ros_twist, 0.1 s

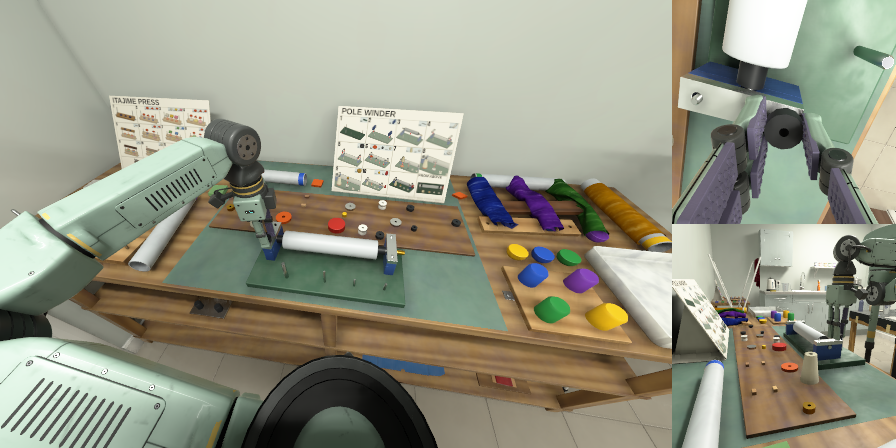R 610 193 108, 0 0 -100, -99 -16 0, 24. Base. Head 2 45. Camera 237 3 530, 71 2 -71, 3 -100 0

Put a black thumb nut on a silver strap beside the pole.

twist: {linear: {x: 0.000, y: 0.000, z: 0.000}, angular: {x: 0.00, y: 0.00, z: -2.04}}
gripper: {position: 0.000}
cmd_vel: {linear: {x: 0.000, y: 0.000}, angular: {z: 0.00}}
head: {pan: 0.00, tilt: 0.00}
